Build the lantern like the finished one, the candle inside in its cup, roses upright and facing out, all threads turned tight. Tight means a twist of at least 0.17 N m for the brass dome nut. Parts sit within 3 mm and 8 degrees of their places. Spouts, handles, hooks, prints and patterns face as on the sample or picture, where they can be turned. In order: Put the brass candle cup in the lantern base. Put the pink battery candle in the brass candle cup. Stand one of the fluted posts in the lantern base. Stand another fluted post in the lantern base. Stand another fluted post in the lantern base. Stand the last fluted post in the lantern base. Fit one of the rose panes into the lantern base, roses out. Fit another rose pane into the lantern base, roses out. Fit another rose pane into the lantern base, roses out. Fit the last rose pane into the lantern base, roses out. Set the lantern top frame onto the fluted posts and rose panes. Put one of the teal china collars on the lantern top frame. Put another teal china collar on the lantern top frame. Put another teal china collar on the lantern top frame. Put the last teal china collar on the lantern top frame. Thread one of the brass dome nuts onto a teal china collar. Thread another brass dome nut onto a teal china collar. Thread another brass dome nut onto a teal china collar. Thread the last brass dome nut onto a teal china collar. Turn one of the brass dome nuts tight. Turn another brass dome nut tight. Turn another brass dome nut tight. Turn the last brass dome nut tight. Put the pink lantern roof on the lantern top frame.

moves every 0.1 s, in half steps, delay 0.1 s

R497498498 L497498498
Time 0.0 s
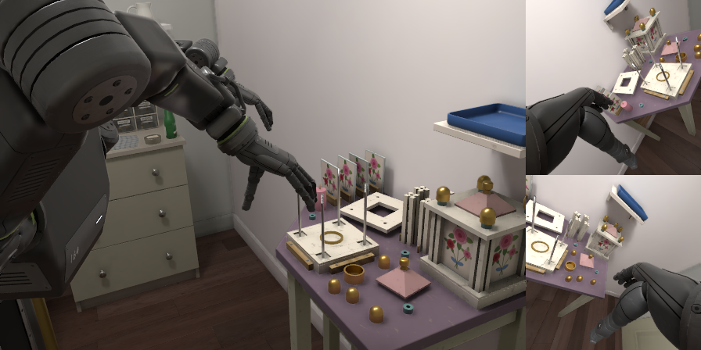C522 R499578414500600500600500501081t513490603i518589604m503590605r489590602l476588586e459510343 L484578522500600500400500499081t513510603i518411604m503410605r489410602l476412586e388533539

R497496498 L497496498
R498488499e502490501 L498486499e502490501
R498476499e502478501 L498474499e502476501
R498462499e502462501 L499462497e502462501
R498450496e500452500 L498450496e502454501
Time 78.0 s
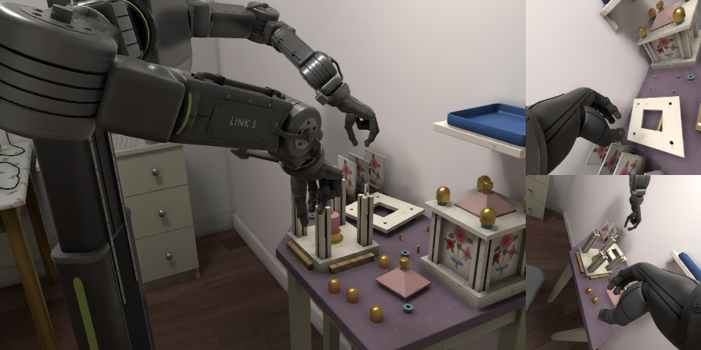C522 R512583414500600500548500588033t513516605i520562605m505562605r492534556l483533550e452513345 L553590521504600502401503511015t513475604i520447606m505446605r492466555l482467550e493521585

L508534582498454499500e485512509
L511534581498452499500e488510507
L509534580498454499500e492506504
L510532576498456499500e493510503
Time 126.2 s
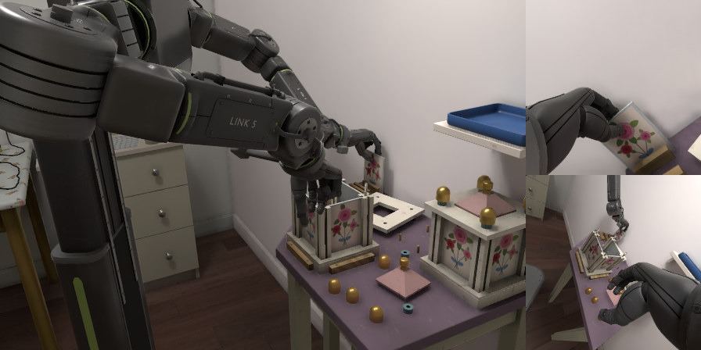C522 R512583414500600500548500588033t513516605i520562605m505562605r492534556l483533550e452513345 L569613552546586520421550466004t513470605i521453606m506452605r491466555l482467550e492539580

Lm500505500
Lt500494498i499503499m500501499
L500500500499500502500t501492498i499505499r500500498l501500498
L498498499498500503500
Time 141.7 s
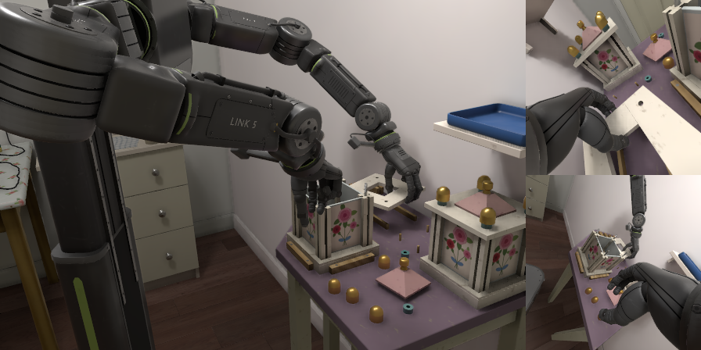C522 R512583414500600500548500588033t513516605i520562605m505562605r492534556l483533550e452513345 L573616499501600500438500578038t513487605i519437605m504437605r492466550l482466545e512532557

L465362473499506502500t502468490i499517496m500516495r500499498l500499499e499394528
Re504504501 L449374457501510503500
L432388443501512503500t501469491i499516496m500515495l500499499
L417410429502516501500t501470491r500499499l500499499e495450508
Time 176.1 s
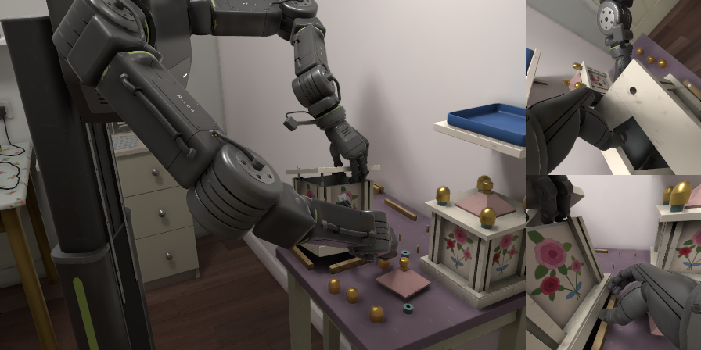C522 R543626458468569564592507539033t512516605i520562606m505562605r492534556l482533550e485557381 L538594477511594532440480577026t512481604i519445603m506441605r492466555l482467550e517517551

R497498505
L501502503
R496498507 L501502506r500499502
hold
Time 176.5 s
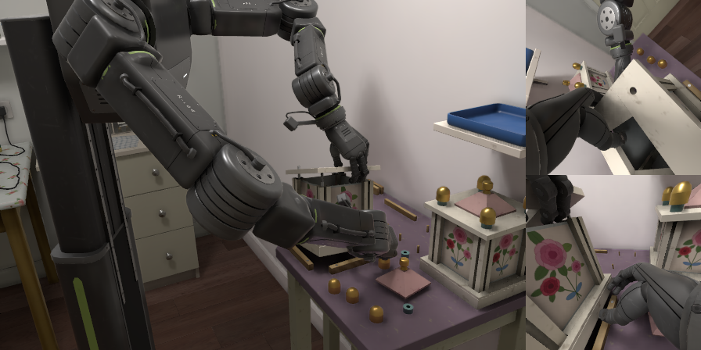C522 R543626458468569565592507538033t512516605i520561606m505562605r492534556l483533550e485557381 L538594477511594532440480577026t512481604i519445603m506441605r492466555l482467550e517517551

R496500507 L500502507
Li501467501r499499501
Ri500501499 L501502506
hold
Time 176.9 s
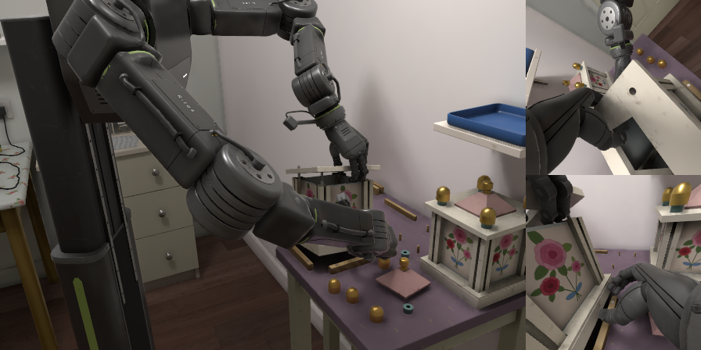C522 R543626458468569565592506538032t512516605i520561605m505562605r492534556l483533550e485557381 L538594478511594532440481577026t512481604i519445603m506441605r492466556l482467550e517517552

hold
Ri500501500
Ri501501501
hold
R497500508 Li502467500
hold
R496502509
R493502510i501502501
R492502512
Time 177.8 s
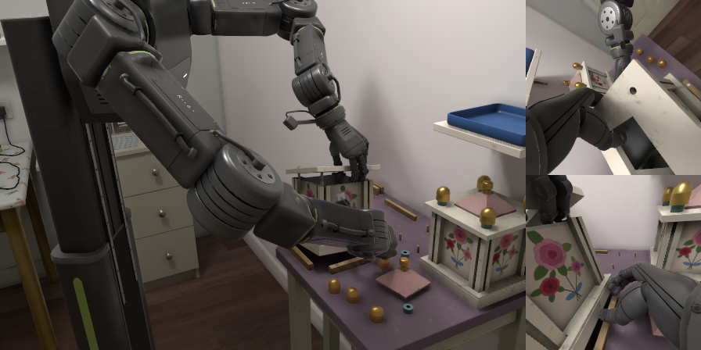C522 R543626458469569565592507538032t512516605i520561605m505562605r492534556l483533550e485557381 L538594478511594532440481578026t512481604i519445603m506441605r492466556l482467550e517517552

hold
R493502514i501503501
Li502468501
Ri501504501 Lr499500501
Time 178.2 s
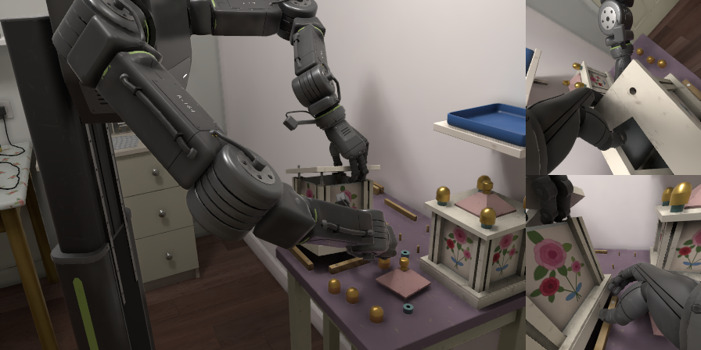C522 R543626458469569565593506537032t512516605i519560605m505562605r492534556l482533550e485557381 L538594478511594532440480578026t512481604i519445603m506441605r492466556l482467550e517517552

R491502513i502505501
Li501468501
hold
Ri502505501
Ri503505501
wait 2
R494502513497496501500i503505500 L500502500494500498500r500499500
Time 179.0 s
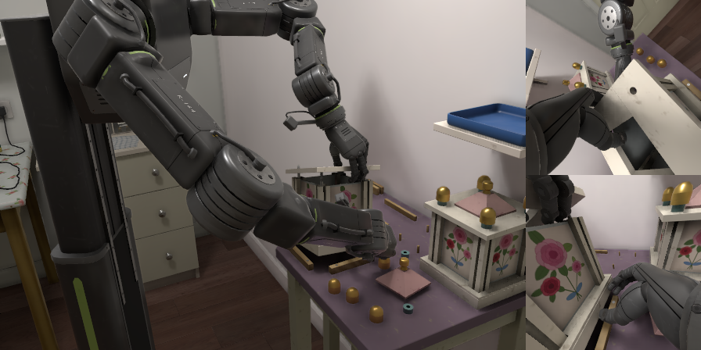C522 R542626458469569565593506537032t512517605i519561605m505562605r492534556l483533550e485557381 L538594478511594532440480577026t512481604i520445603m506441605r491467556l482467550e517517552

R494504513496494499500 L499504497
R495506511494494498500i503505501 L501506496497500498500
R495506511495494497500i503505501 L499506494497500498500
R493506510493494496500 L499506494497500498500
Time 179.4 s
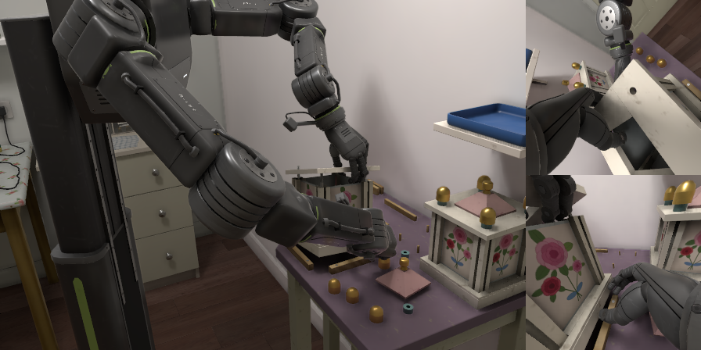C522 R543626458469571563592507538033t512517605i520562605m505562605r492534556l483533550e486556381 L538594477511594534440479577026t512481604i519445603m506441605r492466555l482467550e517517550

R493506510492494497500 L499506494497500498500r499499501
R493506510492494497500 L499506494497500498500
R495508511492494497500 L499506494497500498500
R495508511492494497500 L499506494497500498500
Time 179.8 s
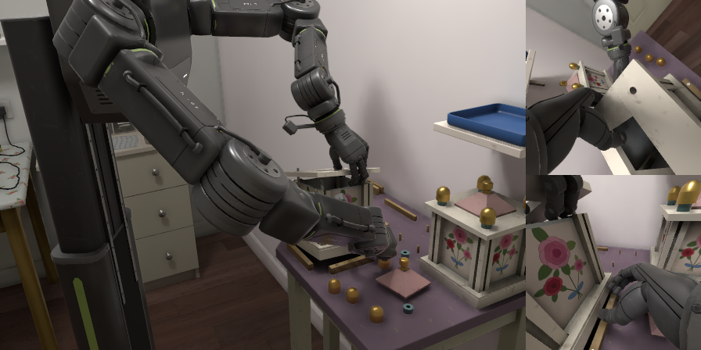C522 R543627458469574560592506540033t512517605i520563605m505562605r492534556l483533550e487555381 L537595476511592537439477576026t512481604i519445603m506441605r492466555l482467550e518518548

R495508511492494497500i502504501 L499506494497500498500
R493508510492492497500i502504501 L499506494497502498500
R493508510492494497500 L499506494497502498500
R493508510492494497500 L499506494497500498500
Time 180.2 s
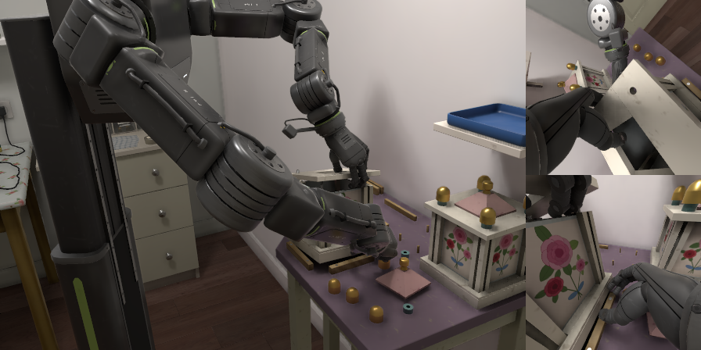C522 R543628458469577556591506541033t512517605i520562605m505562605r492534556l483533550e488554382 L537596475512591540439475575026t512481604i519445603m506441605r492466555l482467550e519518544

R493506510492494497500 L498506496497500498500
L498504499
R493504510
hold
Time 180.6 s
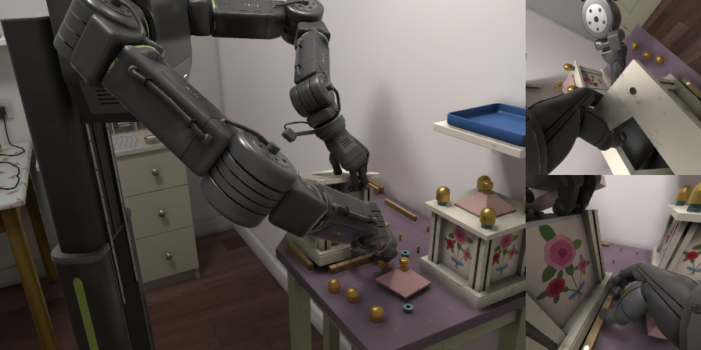C522 R543629457470579553590506543033t512517605i520562605m505562605r492534556l483533550e490553382 L537597474512590543439473574026t512481604i519445603m506441605r492466555l482467550e520519542

hold
L500502500
R493502510 L498504499494500498500r499500502
R496502507 L499504497
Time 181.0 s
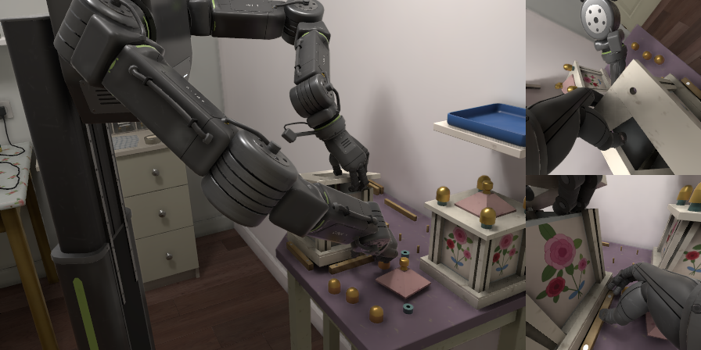C522 R543630457470580552590506543033t512517605i520562605m505562605r492534556l483533550e490553382 L537597473512589543439473574026t512481604i519445603m506441605r492466555l482467550e520519541

R495500504i502503501 L501506496496500499500
R491494499 L501506496496502499500e502498494
R487484494 L501506496496502499500e502498494
R480474482 L501506496496502499500r500499501e501502496
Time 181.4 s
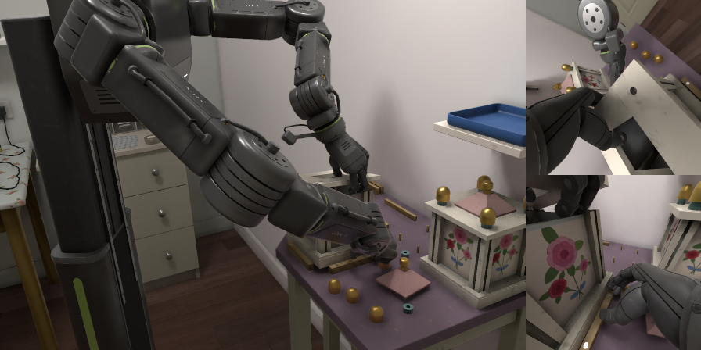C522 R542630457469580552590506543034t512517605i520564606m505562605r492534556l483533550e489553382 L537597472512588545439471573026t512481604i519445603m506441605r492467556l482467550e520519539

R478468469497498498500i501500500 L499506494496500499500
R476464453493500496500i499498499e496448452 L499506494497500498500
R477462444491500496500i498497499e495440449 L499506494497500498500
R477462437491500496500e491438448 L501506496497500501500r499498500
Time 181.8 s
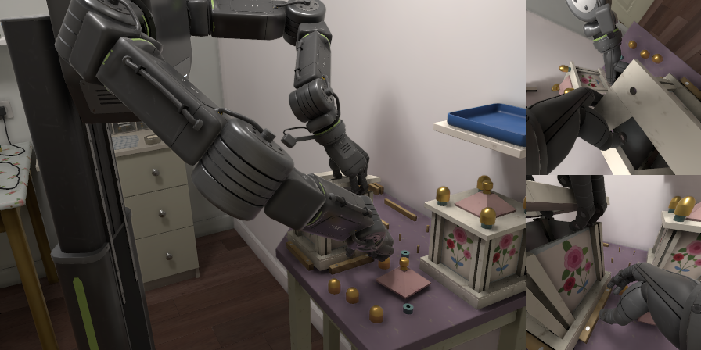C522 R539625451470581550590506544034t512517605i521564606m505562605r492534556l483533550e488548376 L536598471513587547438469573026t512481604i519445603m506441605r492467556l482467550e520519536

R477462437491498496500e485440450 L501506496497500501500
R477462437489498495500i500499500e480446454 L501506496
R476462439488500497500e478448457 L499506494496502499500r499499501
R479468448489500498500e478456464 L499506494496502499500
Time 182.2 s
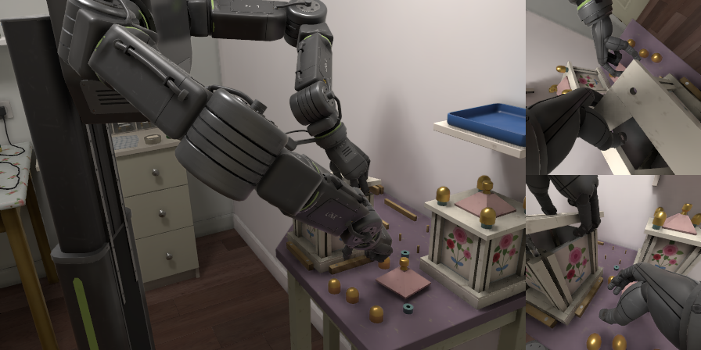C522 R536619440473585545590506543033t512517605i520562605m505562605r492534556l482533550e487537367 L537599470512586550438467571026t512481604i519445603m506441605r492466555l482467550e521519533

R483474460492500497500e481470474 L496504495498502499500
R488484478e488484485 L498504496
Re494494494
R496496499 Lr499500502
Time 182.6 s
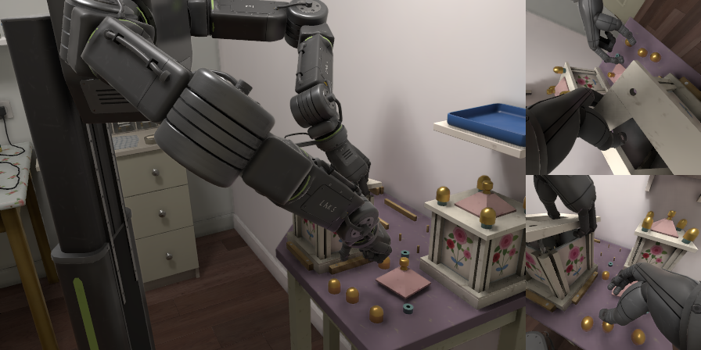C522 R533615433474587542590506543033t512517605i520562605m505562605r492534556l483533550e483531362 L536599469512584553438465570026t512481604i519445603m506441605r492466555l482467550e521519531

Li502469501
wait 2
L497500501t500502500i502466500m500497500
Li501465499r500500501
L497498498494500498500t500504500i501463498m500496500
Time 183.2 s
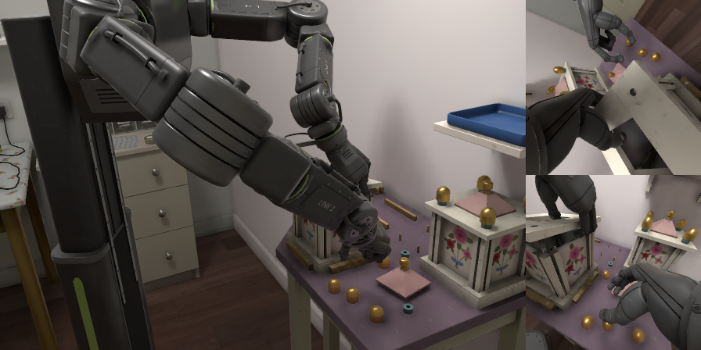C522 R533615433474587542590506543033t512517605i520562605m505562605r492534556l483533550e483531362 L536599470512584552438465570026t512481604i519444603m506440605r491466556l482467550e521519531

L497496498i501462498
L498494496494500498500t500505500i501460497m500495500
L498494496r499500499
L496494495t501504500i501459496m499494500
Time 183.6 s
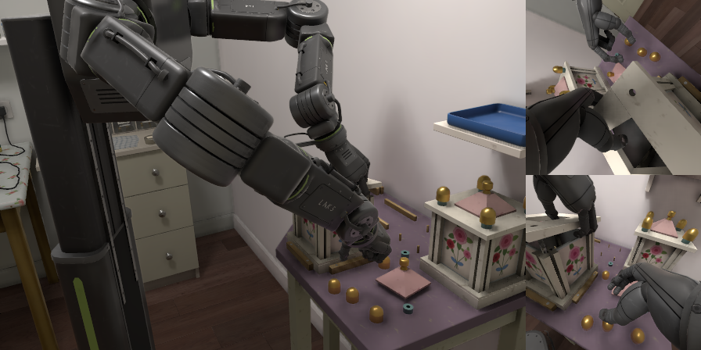C522 R533615433474587542590506543033t512517605i520562605m505562605r492534556l483533550e483531362 L536599470511584554438464570033t512485604i519443603m506437605r492466557l482467550e521519530

L497492493m499493500
L496492492491502499500t500503500i501458495m500492501
Lt500503500i501458495m500492501r500499500
L497492491t500503500i502457494m501491501
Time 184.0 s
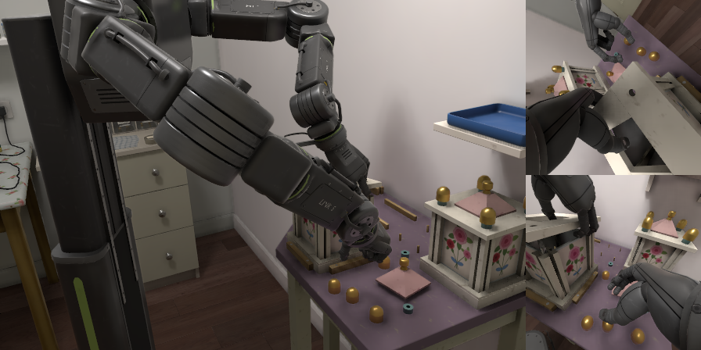C522 R533615433474587542590506543033t512517605i520562605m505562605r492534556l483533550e483531362 L536599470511583555438463569039t513489604i519442603m505433604r491466556l482467550e521519529

L495490489t500504500m501489501
hold
L496490488t500504500i502457493m501486501r500500499
Lm501485501
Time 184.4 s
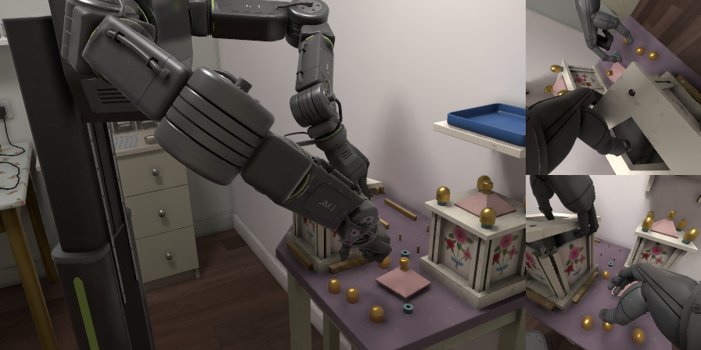C522 R533615433474587542590506543033t512517605i520562605m505562605r492534556l483533550e483530362 L535599470510582556438461568045t513493604i519440603m504431604r491466556l482467550e521519529

L496498499500500500500m502484501r501500499
Lm502484501
Lm502483501
Lr500500501
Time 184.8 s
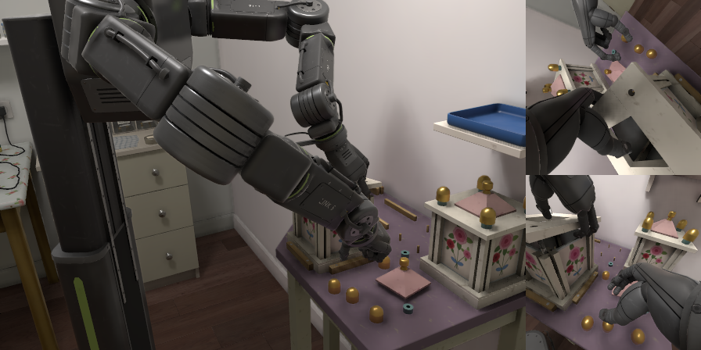C522 R533615433474587542590506543033t512517605i520562605m505562605r492534556l483533550e483530362 L535598470508580559437458566051t512496604i519437603m505428604r492466555l482467550e521519527

Lm502484501
Lm503484501
Lm503483501
hold
Lm503482501
hold
Lm503481501
hold
Lm503480501
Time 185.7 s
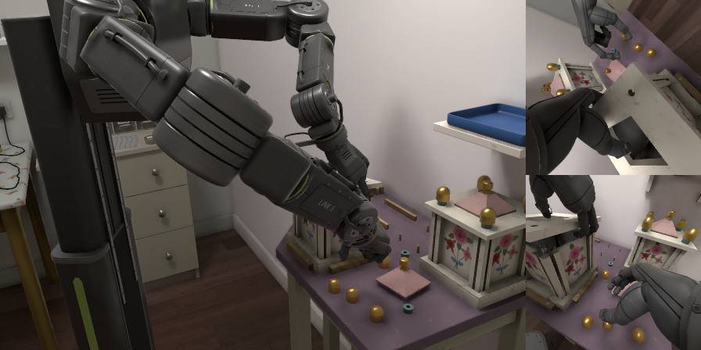C522 R533615433474587542590506543033t512517605i520562605m505562605r492534556l483533550e483531362 L535598470508580560437457565052t513496604i519436603m505427604r492466556l482467550e521519527

L499502497
hold
hold
Lm504480501
hold
hold
hold
hold
hold
hold
Lm503479501
hold
Li501461493
hold
hold
hold
hold
hold
Li500461493
hold
hold
hold
Lm504478500
hold
hold
hold
hold
hold
hold
hold
hold
hold
hold
hold
Li499461493
hold
Lm504477500
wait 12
Lm505477500
hold
hold
hold
Lm505476500
hold
hold
hold
hold
hold
Lm505476499
hold
hold
hold
hold
Li498461493
hold
hold
hold
hold
hold
hold
hold
hold
hold
hold
Lt500498500i499462494m505478500
hold
Lt500496500i500479500m502492502
L499500497489504498500i500477500
L499498497491502499500t500496500i501492502m501500502
L498496496m500501501
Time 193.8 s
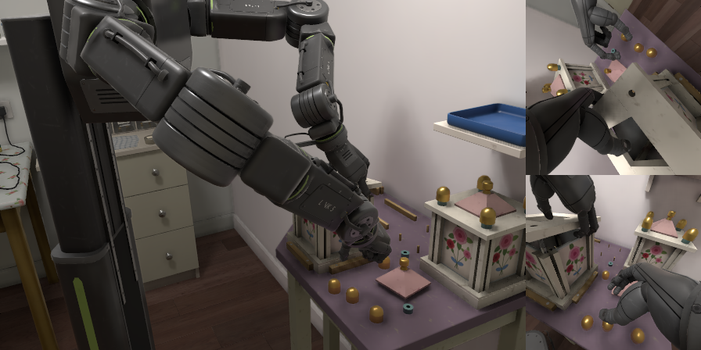C522 R533615433474587542590506543033t512517605i520562605m505562605r492534556l483533550e483531362 L535598470508580560437458565046t513492604i519438604m505429604r492466556l482467550e521519527

L497494498494502498500t500496500i501495502m500503501
L494492498496502499500t500496500i501497501m500501500r500500499e501488498
L494490498t500492500i500499501m500502500r500500498l500500499e502482494
L494490498498500499500t500498500i501493501m500502500r499500500l500499500e501486491
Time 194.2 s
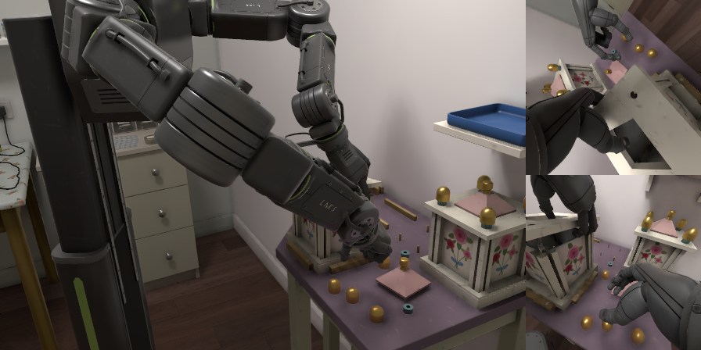C522 R534615433474587542590506543033t512517605i520562605m505562605r492534556l483533550e483530361 L535598470508580559437458566039t513488604i519441604m505432605r492466555l482467550e521518527

Li501492501l500500501
L498492499500500500500i501490501l500500501
L498492499i501489502
L497492498498500499500i501489502
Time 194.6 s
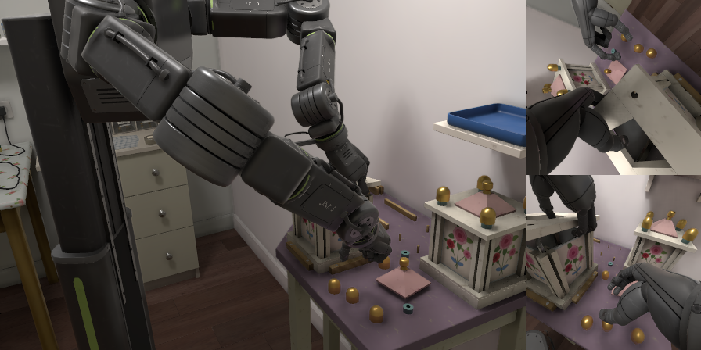C522 R533615433474587542590506543033t512517605i520562605m505562605r492534556l483533550e483530362 L535598470508579561437457565037t513486604i520440604m505434605r491466556l482467550e521516525

L497492498i501488502
Li501487501
Li501486501
Li501485501
Lt500499500m500501500
L498494496497502498500
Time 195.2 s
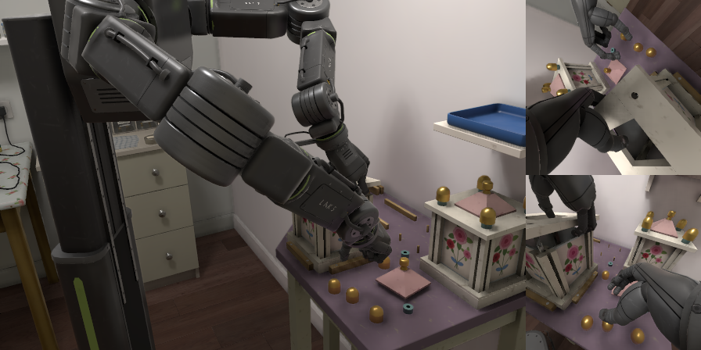C522 R533615433474587542590506543033t512517605i520562605m505562605r492534556l483533550e483530362 L535597470507579562437456564037t513487604i520439605m505434605r491466556l482467550e521516525

L498494496498502499500t500498500i501490501e501488496
L499494494500502500500t500497500i500497501e500488488
L499494494500500500500t500493499i500501500m500503499r500500498l500500499
L498496496500500500500t501487498i500505500m500506499l500500498
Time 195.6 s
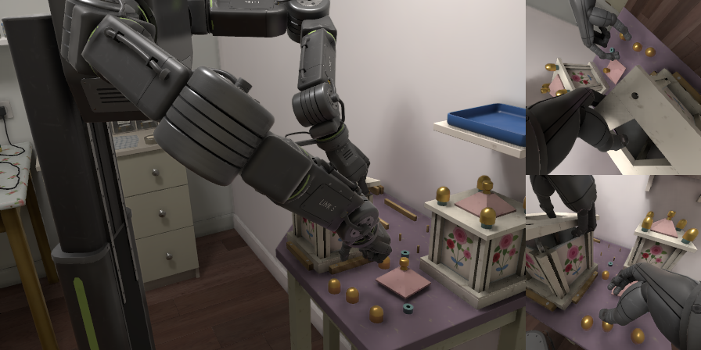C522 R533615433474587542590506543033t512517605i520562605m505562605r492534556l483533550e483530362 L535597470507578563437454563034t513484604i520440605m505435605r491466556l482467550e521515523

L498496499502500501500t501484496i499506499m500507498r500500497l501500498
L497498501504500501500t501487497i499508499m500506499l501500498
L498498503504500501500t499506501i500499500m500498501r500500502l500500501e500490486
L499498502504500501500t500502501i500500501m500499501r500500502e499488483
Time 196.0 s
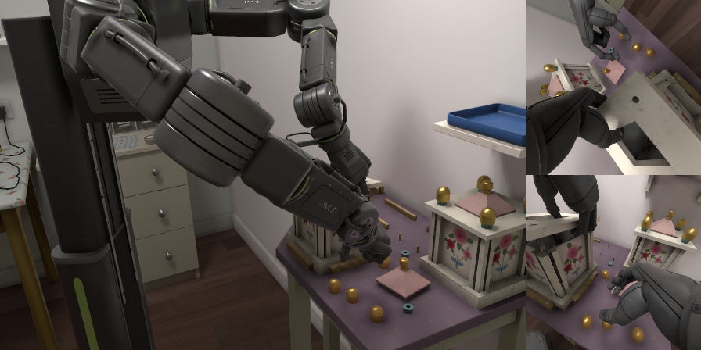C522 R533615432474587542590506543033t512517605i520562605m505562605r492534556l483533550e483530362 L535597469506576564438452562019t513473602i519443604m505441604r491466553l482467548e521515522

L499498502503500502500t500497500i500502500m500501500r500500499l500500499
Lt501493499i500505499m500504499
Lt500505501i500499500m500502501r500500501l500500501
Lt499508501r500500502l500500501
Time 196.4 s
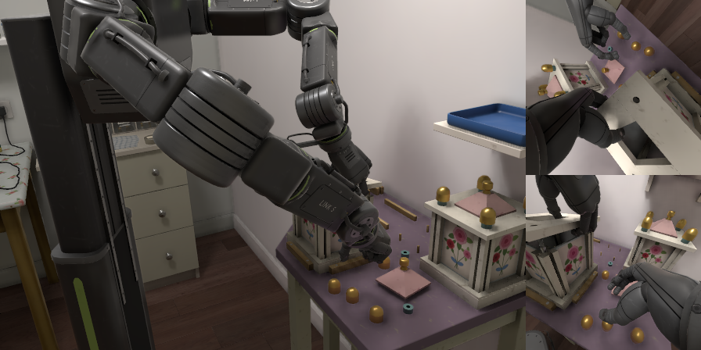C522 R533615433474587542590506543033t512517605i520562605m505562605r492534556l483533550e483530361 L535597469505575566438450561019t513474603i520443605m505441604r491466553l482467548e521513520

Lt499508501l500500501
Lt500503501r500500501l501500501
hold
L500498500
L499498497t500499500
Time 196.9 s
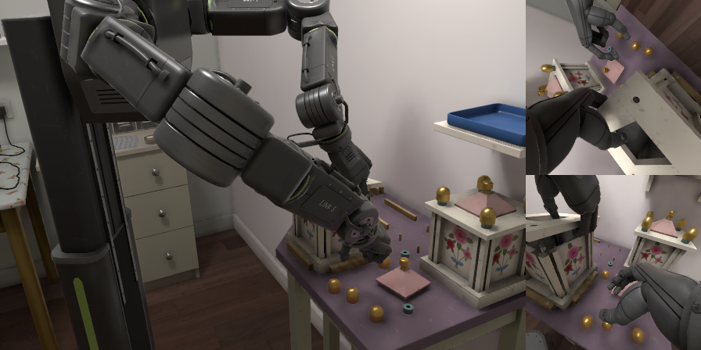C522 R533615433474587542590506543033t512517605i520562605m505562605r492534556l483533550e483530362 L535597469505575566438450561029t512481605i520440605m505440606r491466555l482467550e521513520

L499496497
Lt500502500i500498500m500499500
L498494499m500498500
hold
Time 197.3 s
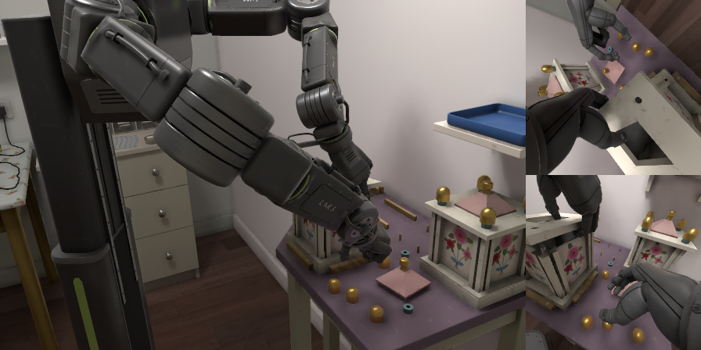C522 R533615433474587542590506543033t512517605i520562605m505562605r492534556l482533550e483530362 L535597468505575566438450561028t513481605i520440605m505440606r491466555l482467550e521513519

L496494499t500503499i500498500m500497499
Li500499500
L496494499t500504500i500497500m500495499
hold
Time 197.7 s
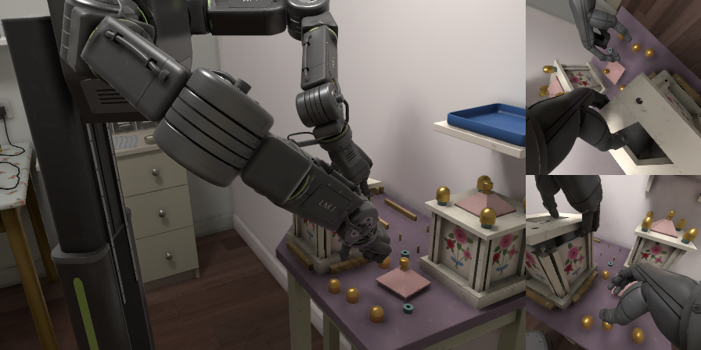C522 R533615433474587542590506543033t512517605i520562605m505562605r492534556l483533550e483531362 L535596468505575566438450561035t512484604i520437605m505437605r491466555l482467550e521513519

L497494498t500504500i500496500m500496500
Lm500499501
L497496498t500504500i500496500m500498501e499494490
L498496499t500502500e499488490
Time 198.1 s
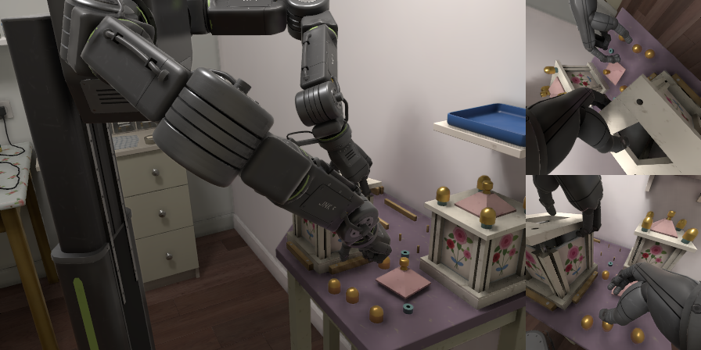C522 R533615433474587542590506543033t512517605i520562605m505562605r492534556l483533550e483531362 L535596467505575566438451561043t512488604i520433605m505432605r491466555l482467550e521513519

L498496499t500504500i500496500m500496500
L497496501
hold
hold
